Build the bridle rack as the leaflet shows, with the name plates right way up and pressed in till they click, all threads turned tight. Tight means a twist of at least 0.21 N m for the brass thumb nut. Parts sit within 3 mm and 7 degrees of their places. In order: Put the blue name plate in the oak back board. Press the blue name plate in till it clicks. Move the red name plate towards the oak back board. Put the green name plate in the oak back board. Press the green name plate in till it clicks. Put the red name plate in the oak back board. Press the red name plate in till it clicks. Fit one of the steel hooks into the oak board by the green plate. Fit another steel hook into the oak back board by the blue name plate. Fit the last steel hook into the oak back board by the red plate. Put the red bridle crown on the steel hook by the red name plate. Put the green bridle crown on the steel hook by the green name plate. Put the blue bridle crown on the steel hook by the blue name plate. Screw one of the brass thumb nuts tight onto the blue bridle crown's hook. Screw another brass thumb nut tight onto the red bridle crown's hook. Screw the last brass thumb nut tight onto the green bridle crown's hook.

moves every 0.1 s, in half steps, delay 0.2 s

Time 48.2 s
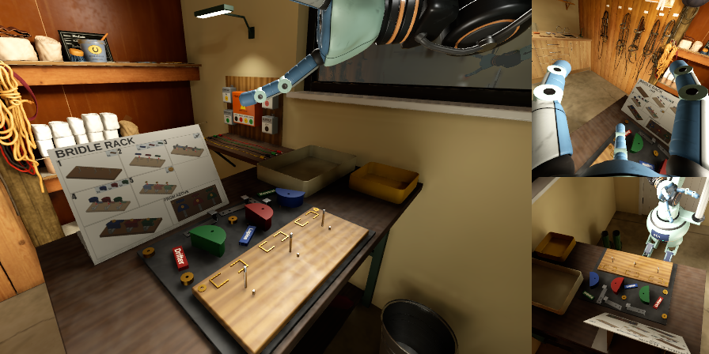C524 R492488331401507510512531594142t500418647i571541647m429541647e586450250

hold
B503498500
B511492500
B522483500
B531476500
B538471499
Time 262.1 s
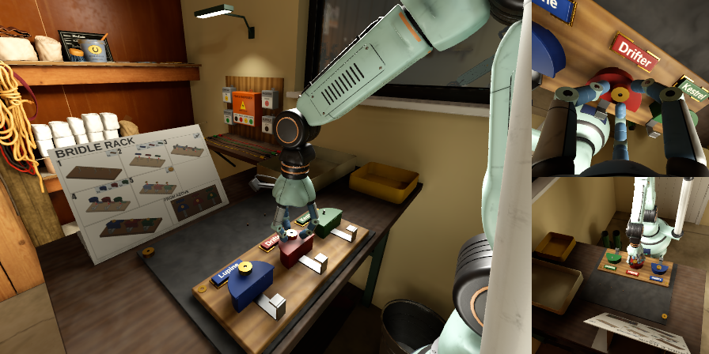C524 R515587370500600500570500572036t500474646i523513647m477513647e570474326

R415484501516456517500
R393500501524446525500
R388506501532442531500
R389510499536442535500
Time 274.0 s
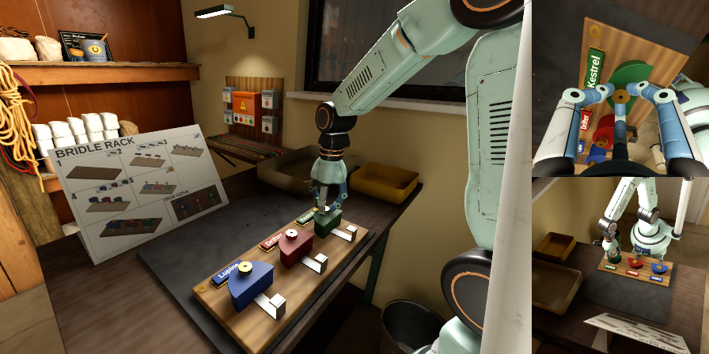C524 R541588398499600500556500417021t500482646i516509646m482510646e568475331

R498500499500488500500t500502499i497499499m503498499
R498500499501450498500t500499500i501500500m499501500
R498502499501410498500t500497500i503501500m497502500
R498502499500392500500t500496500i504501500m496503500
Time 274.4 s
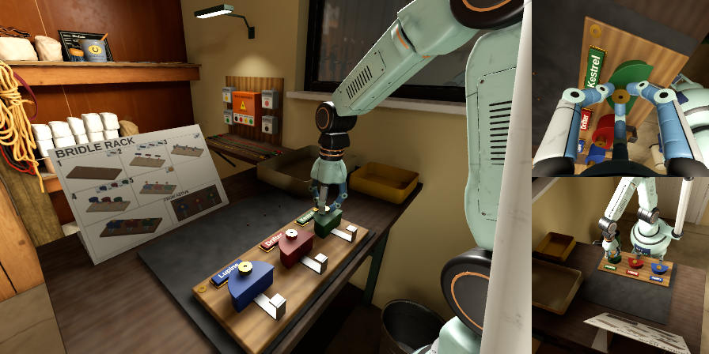C524 R541588397499600500559500419022t500482646i516510646m482510646e568475331

R500500500498388499500
R501500498500388500500m499501500
R501500498500388500500t500498500i501501500
R501500498500388500500i501501500
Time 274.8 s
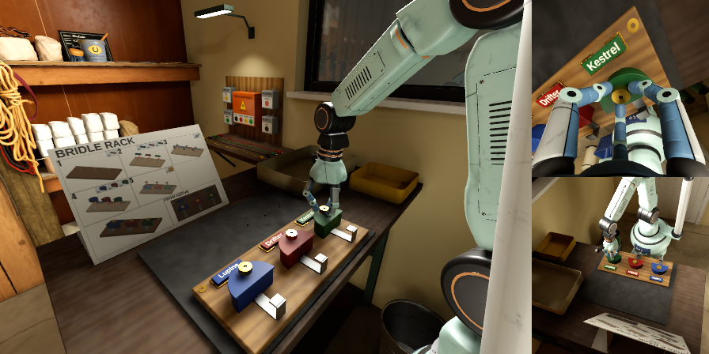C524 R541588397500600500598500479030t500478646i520511647m478512646e568475331

R500500500500388500500
R500500500498388499500t500499500i501501500
R500498500498388499500
R500500500499390502500
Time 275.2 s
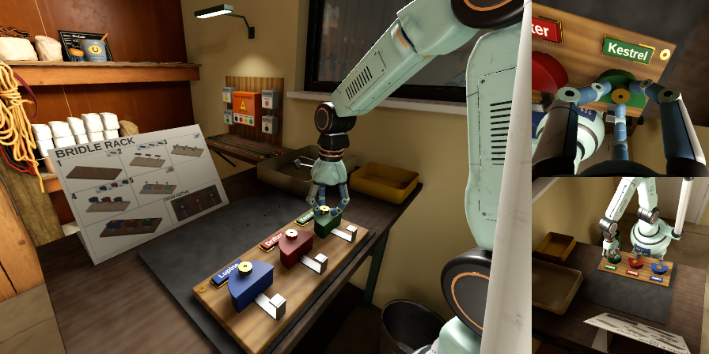C524 R541588397500600501581500559032t500476646i521512647m478512646e568475331

R501500498499388502500
R503500499500388500500
R502500501500388500500
R500500500500388500500
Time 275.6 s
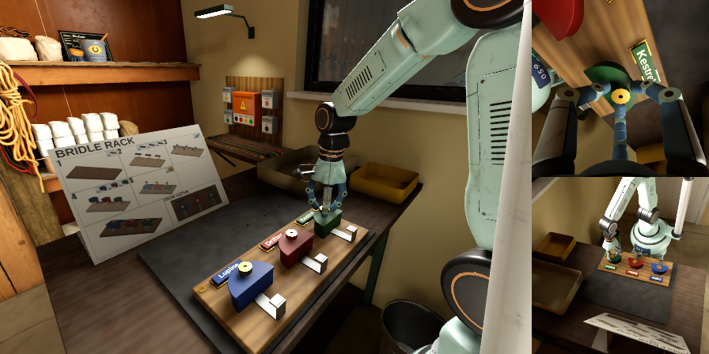C524 R541588397500600500511500599033t500475646i521512647m478512646e568475331

R500500500500388500500
R502500501500388500500
R502500501500388500500
R500500500500388500500
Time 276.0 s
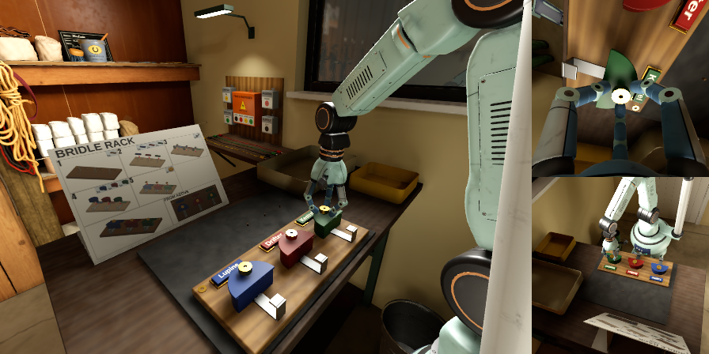C524 R541588397500600500434500575033t500475646i521512647m478512646e569475331

R499500502500388500500
R499500502500388500500
R502500501500388500500
R500500500500388500500
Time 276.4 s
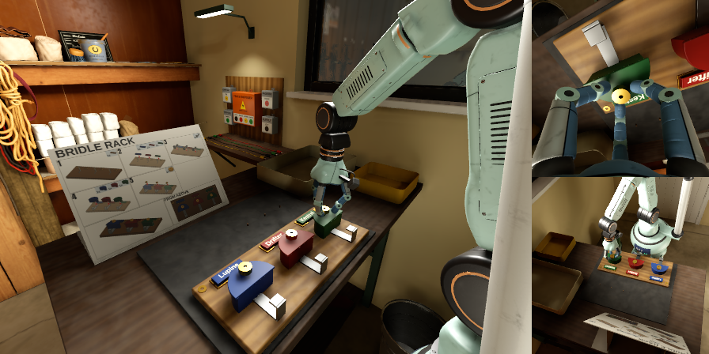C524 R541588397500600500400500501033t500475646i521512647m478512646e568475331

R499500502500390500500
R499500502500390500500
R500500500500388500500
R500500500500388500500
